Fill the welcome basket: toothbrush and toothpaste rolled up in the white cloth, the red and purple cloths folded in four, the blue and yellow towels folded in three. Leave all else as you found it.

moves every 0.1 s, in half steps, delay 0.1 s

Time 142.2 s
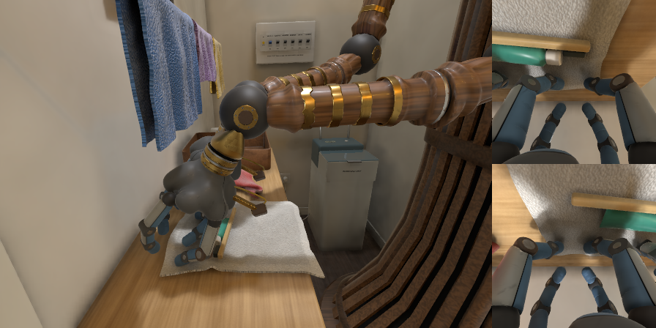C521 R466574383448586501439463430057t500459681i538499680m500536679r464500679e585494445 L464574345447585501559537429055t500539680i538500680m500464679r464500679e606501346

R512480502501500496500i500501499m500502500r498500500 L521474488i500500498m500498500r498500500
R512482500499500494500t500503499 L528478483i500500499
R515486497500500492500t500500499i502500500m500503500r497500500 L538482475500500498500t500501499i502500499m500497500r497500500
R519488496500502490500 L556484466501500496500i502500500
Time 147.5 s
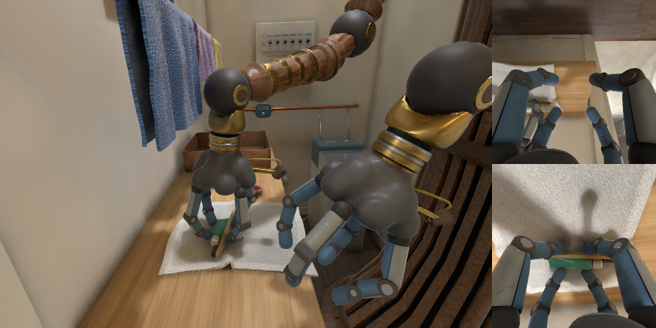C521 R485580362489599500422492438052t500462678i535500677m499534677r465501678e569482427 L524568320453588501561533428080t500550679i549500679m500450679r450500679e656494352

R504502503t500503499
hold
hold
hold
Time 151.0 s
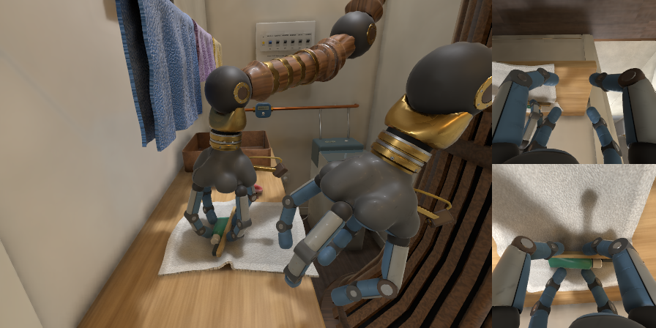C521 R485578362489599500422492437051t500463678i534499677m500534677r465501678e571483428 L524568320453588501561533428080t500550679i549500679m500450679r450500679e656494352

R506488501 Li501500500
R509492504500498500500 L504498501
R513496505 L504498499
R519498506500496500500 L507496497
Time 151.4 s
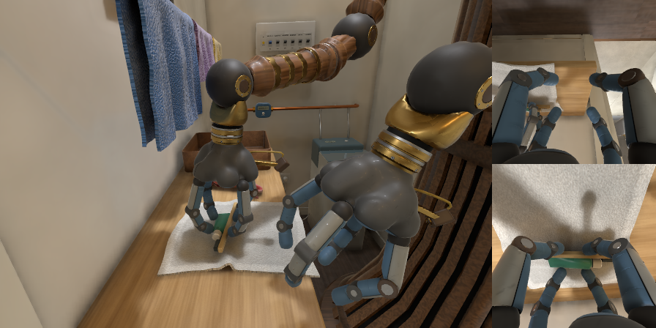C521 R487576362489599500423492436051t500463678i534499677m500534677r465501678e572485429 L524568320453588501561533428080t500550679i550500679m500450679r450500679e656494352

R524496505 L509496496t500501500i501500500m500498500r498500500
R529496506500496500500 L509496494500498500500
R531498506502496500500 L509494494t500502500i501500500
R529498506 L509494496i501500500
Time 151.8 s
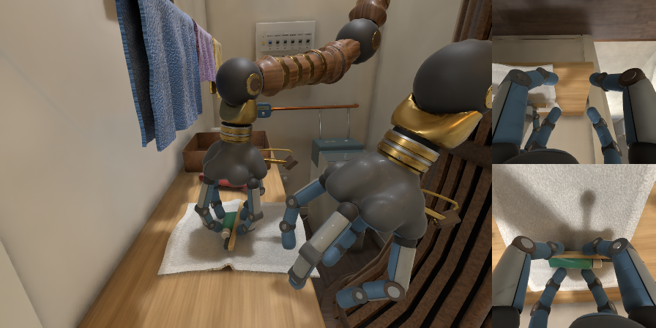C521 R493575363489599500426492434051t500463678i534499677m500534677r465501678e577488432 L525567319453588500562533429083t500551679i551500679m500449679r449500679e657493352

R527498506500498500500 L511498498i501500500m500499500r499500500
R524500505500496500500 L510500500
R524502505500496500500 L508500502t500501500i501500500m500499500r499500500e508496489
R524502503 L507500504500500502500
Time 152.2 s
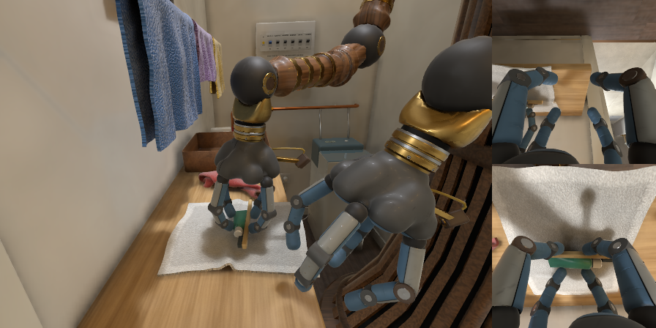C521 R498576364489599500427492432051t500463678i534499677m500534677r465501678e581490434 L527567318453588500562533429085t500552679i552500679m500448679r448500679e659492352

R522502502500498500500 L509502506t500501500i501500500m500499500r499500500
R522504504500496498500 L509502506499500504500i501500500
R520506504 L509502506t500501500i501500500m500499500r499500500
R516504501500498500500 L507502506502500502500i501500500
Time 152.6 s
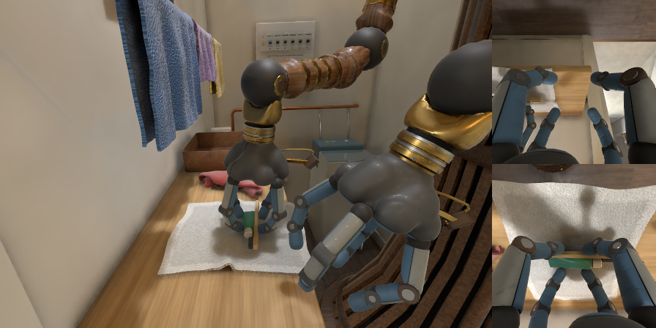C521 R502577364490599500428493431051t500463678i534499677m500534677r465501678e584491436 L528567319451587500561534429086t500553679i553500679m500447679r447500679e661491352

R512502502 L505502505502500502500
L504500503500500502500
hold
L502498502
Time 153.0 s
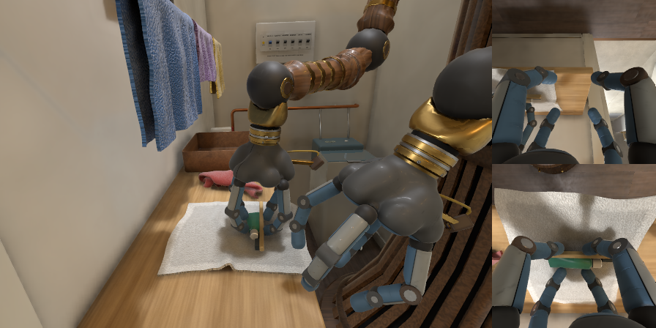C521 R504577364489599500429493430051t500463678i534499677m500534677r465501678e585492436 L529568319450587501561536429088t500554679i553500679m500447679r447500679e662491352

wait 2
R504500501
R504502501
R502502502
R502502502
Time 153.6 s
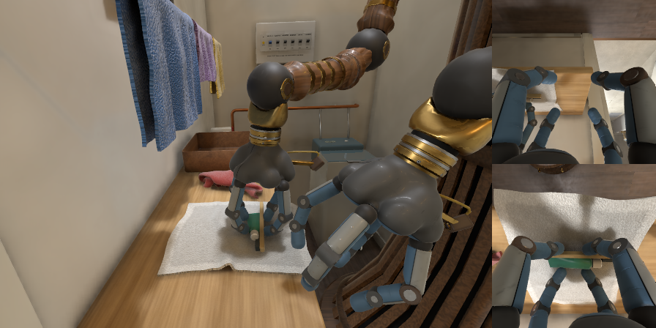C521 R504578364489599500429493430051t500463678i534499677m500534677r465501678e585492436 L529568319450587501561536429088t500554679i553500679m500447679r447500679e662491352

R502502502
R502502502
hold
hold
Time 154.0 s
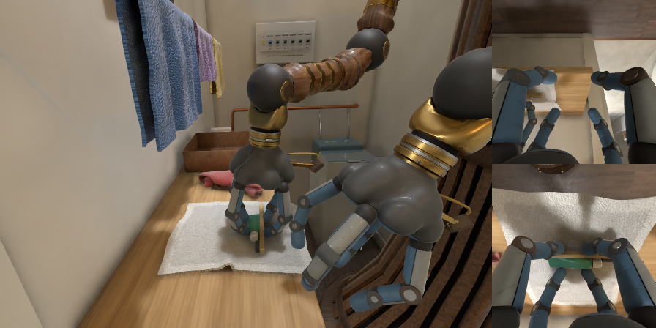C521 R504579364489599500429493430051t500463678i534499677m500533677r465501678e584492436 L529568319450587501561536429088t500554679i553500679m500447679r447500679e662491352

hold
Rt500506498i492501497m500492497r509499497
Rt500508498i489501496m500489496r512499496
Rt500507498i491501497m501490497r511499496
Rt500505499i493501498m501492498r509498497
R502496500t500504498i495502498m502495498r507497497
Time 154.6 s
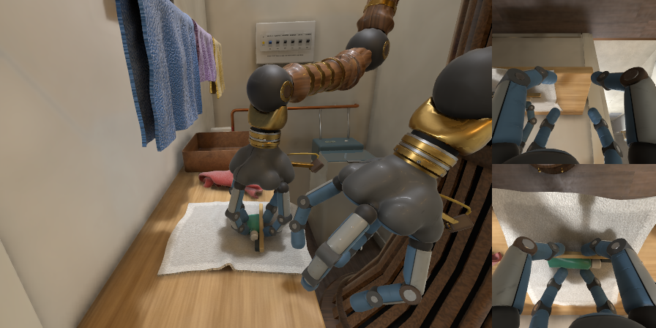C521 R504579364489599500429493430048t500464678i532498677m498531677r467503677e584492436 L529568319450587501561536429088t500554679i553500679m500447679r447500679e662491352

Rt500499500i501502500m502501500r500497500
Rt500495501i508502501m502509501r493497501
Rt500494501i510502501m502511501r490497501
Rt500494501i510501502m501510502r490498501
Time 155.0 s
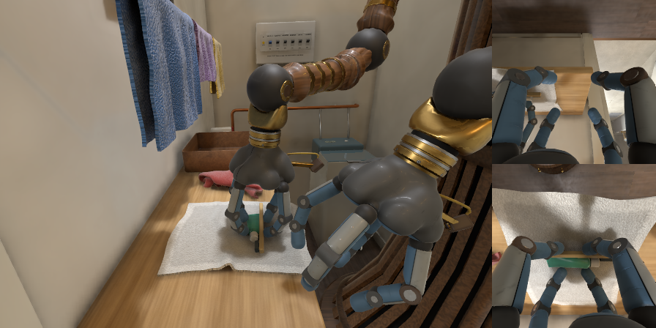C521 R504579364489599500429493430059t500460678i538500678m500538678r462500678e584492436 L529568319450587501561536429088t500554679i553500679m500447679r447500679e662491352

Rt500497500i505500501m500505501r495500500
Rt500499500r499500500
hold
R504496503t500498500i503500500m500502500r498500500
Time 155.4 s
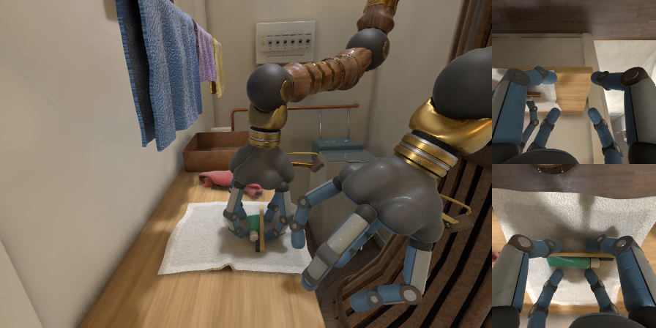C521 R504579364489599500429493430067t500457679i543500679m500543679r457500679e584492436 L529568319450587501561536429088t500554679i553500679m500447679r447500679e662491352

R504494503
R502494502t500496500i505500500m500504500r495500500
R502492502
R502488500
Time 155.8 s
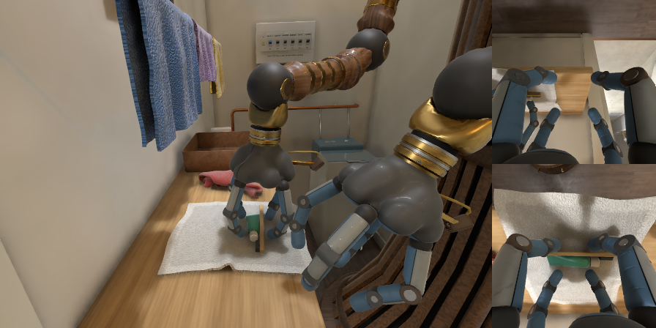C521 R504577364489599500429493430074t500453679i547500679m500547679r453500679e585492436 L529568319450587501561536429088t500554679i553500679m500447679r447500679e662491352

R502484502t500499500
R504480503500500502500t500499500m500501500
R505476505
R505474505500500502500
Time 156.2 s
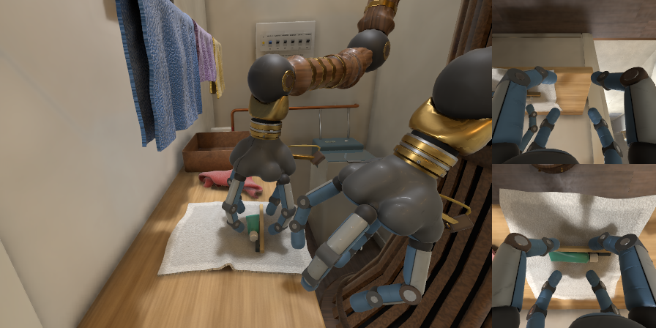C521 R504573364489599500429492430076t500452679i548500679m500548679r452500679e586492438 L529568319450587501561536429088t500554679i553500679m500447679r447500679e662491352

R503472505
R507478506502500502500t500499500i501500500m500501500r499500500
R507484506501500504500
R509490508499500506500i500501500 L502498502t500499500i499500500m500501500r501500500
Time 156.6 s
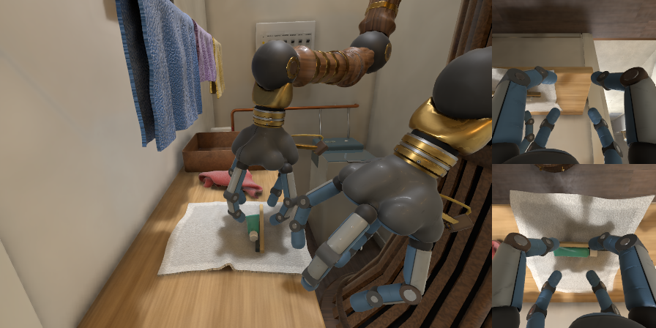C521 R505569365486599500429490430078t500451679i549500679m500549679r451500679e588493439 L529568319450587501561536429088t500554679i553500679m500447679r447500679e662491352

R512496513501500506500 L503498507
R517498516500500508500t500502499i497500499m500496498r503500499 L502500511500500502500t500498499i497500499m500503499r504500499
R523500519500500510500t500505499i492500498m500491498r508500498 L501502515499500504500t500499500i499500500m500501500r501500500
R528500524499500514500t500501500i499500500m500498500r501500500 L502502519t500499500i498500500m500502500r502500500
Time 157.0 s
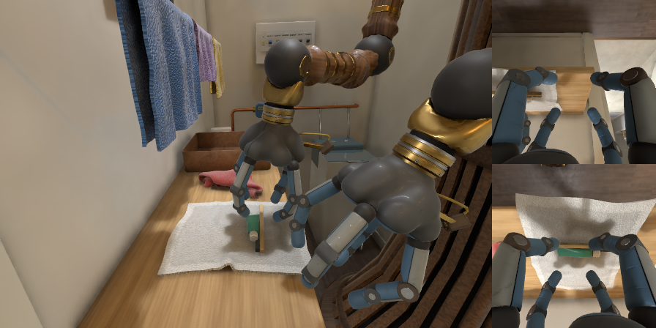C521 R508568368480598500430486430072t500453678i546500678m500545678r454500678e594496444 L529568321449586501560536429084t500552678i552500679m500448679r449500679e663490352

R531500527501500516500t500503499i495500499m500495499r504500499 L503502523499500504500t500496499i493500498m500507498r506500498
R535502529501500516500t500499501i503500501m500504501r497500501 L503504525499500504500t500499500i499500500m500501500r501500500
R535502529500500518500r498500501 L503504527499500506500t500497499i495500499m500505499r505500499e513496495
R535502529500500518500t500499501i503500501m500503501r498500501 L503504527501502506500t500500501i501500501m500499501r499500501e514494491
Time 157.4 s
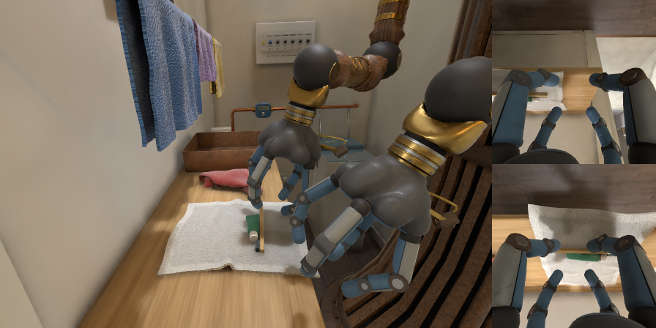C521 R515569374468595500432477430072t500454679i545500678m500545678r454500678e605500453 L529569326446584500559538429078t500550678i548500678m500452678r452500678e666489352

R536500526500500518500 L502506529501502506500t500499500i498500500m500502500r502500500e511494498
R532502523500500518500i500499500 L502508529t500495499i493500498m500507498r507500498
R528504522500500518500 L503508527499500504500t500499500i499500500m500501500r501500500
R527506518500500518500 L501508527499500506500t500497499i496500499m500504499r504500499
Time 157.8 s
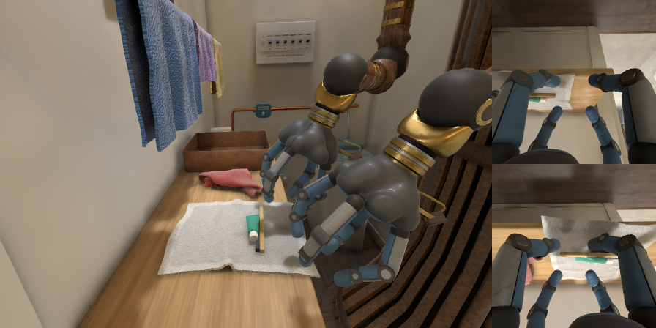C521 R521569379455589501436468430073t500454679i546500679m500546679r454500679e615501461 L529571332444583501557540428071t500546678i544500677m500456677r456500677e668488353

R526510513501500516500 L500512531501500506500t500501501i503500502m500497502r497500502
R524518513501500516500t500502500i498501500m500498500r502500500 L498516530501500506500t500499500i499500500m500501500r501500500
R524526513498500518500t500505498i493501498m500493498r507500498 L498518532500500508500t500496500i494500499m500506499r506500499
R524532511498500518500t500501500i498500500m500498500r502500500 L497522534500500508500t500501500i499500500m500500501r501500500e505498497
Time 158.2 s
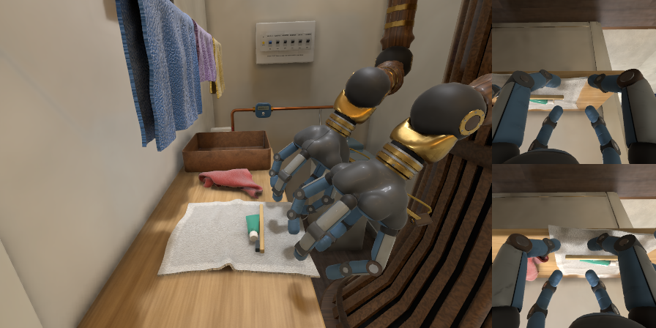C521 R526573381444583501441460430068t500456678i544500678m500544678r456500678e622501467 L528575339439580501555543428069t500545678i543500678m500457678r457500678e669487354

R521532508501500516500i501500501m500501501r499500501 L496524532500500508500t500498499i497500499m500503499r503500499e501500496
R517532507502500513500m500503501 L495522525499500506500t500500501i504500501m500497501r496500501e496502501
R511528504500500508500 L496520518499500504500i503500501r497500501e495502503
R507524504 L500518512m500497501
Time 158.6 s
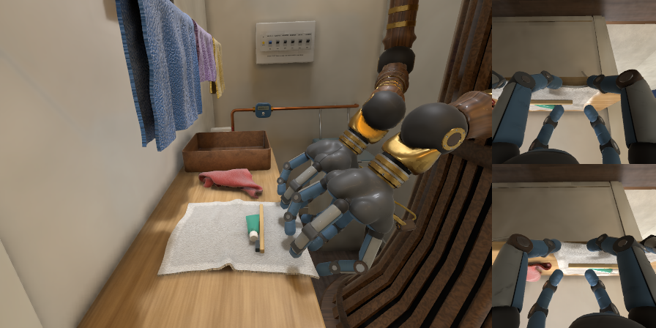C521 R529580383436577501445455430070t500455679i544500679m500544679r456500679e624501469 L527580344436577500553545428068t500545679i544500678m500457678r457500678e668488354

R504518503500500502500 L501516504
R500514500 L500512500
R502514500 L502512500
R502512500 L502512500
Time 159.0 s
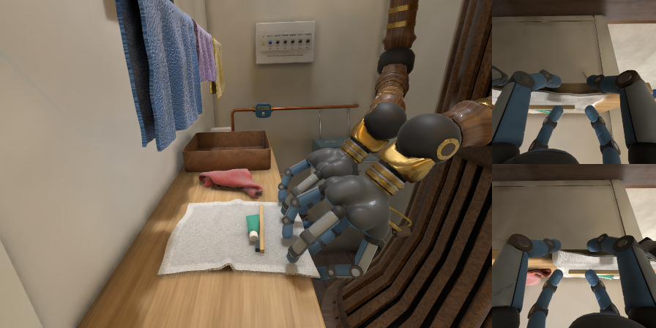C521 R529584383435576501445455430070t500455679i545500679m500545679r455500679e624501469 L527583345436577501553545428069t500544679i544500679m500456679r456500679e667488354

R502510502 L502512500
R500508502 L502508502
R500506500 L502506502
L502504500
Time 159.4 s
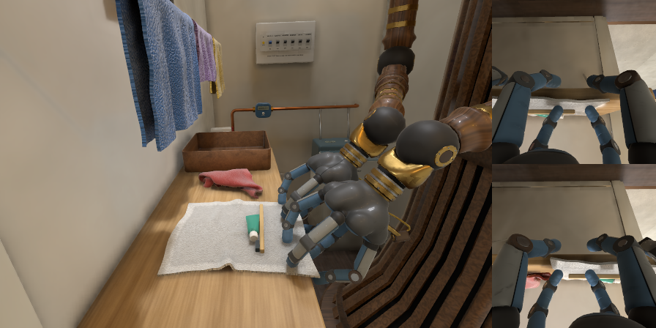C521 R529586383435576501445454430070t500455679i545500679m500545679r455500679e623501468 L527585345436577501553545428069t500544679i544500679m500456679r456500679e666489354

hold
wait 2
R504502503 L504500501
R506502501m501500500 L508500502
R508500502r501499499 L510502500
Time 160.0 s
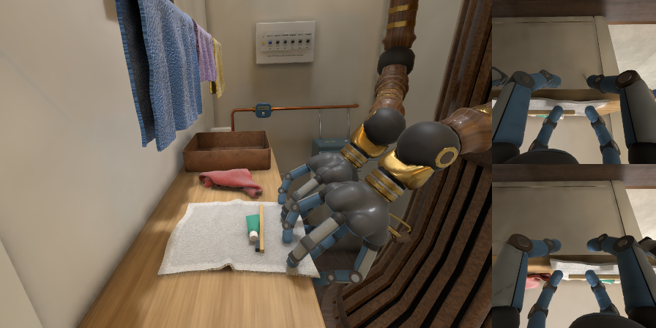C521 R529586383435576501445454430071t500455679i545500679m499546679r454501679e624501469 L527586345436576501553545428070t500544679i544500679m499455679r455499679e667489354

R508500502m502499500 L512502500m501500500
R508502502r502498499 L514500501
R510502500m502498500 L514500501m502501500r501502500
R510502500 L514502501
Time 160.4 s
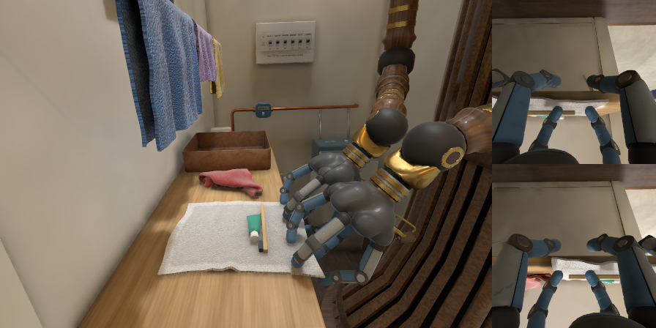C521 R531586383435576501445454430071t500455679i545500679m499546679r455501678e624501469 L530586345436577501553545428071t500545679i544500679m499454679r454499679e669488353

R510502502498498498500r502498500 L512502500m502502500
R508502502m502497500 L512502500
R506502501r502497500 Lm503503500r502503500
R505502503m503497499 L506500501
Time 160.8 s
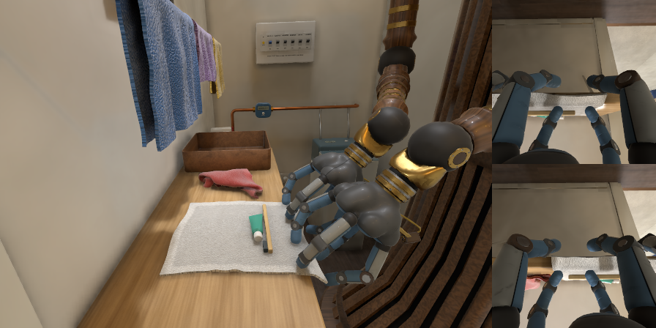C521 R532586383436576500445454430071t500455679i545500679m499546680r454501679e625501470 L532586345435576501553545428071t500545679i544500679m499454679r454499679e670487353

Rm503497499r503497500
Lm503503499r502503500
Rm502497499
hold
Lr502503499
Rr503497499
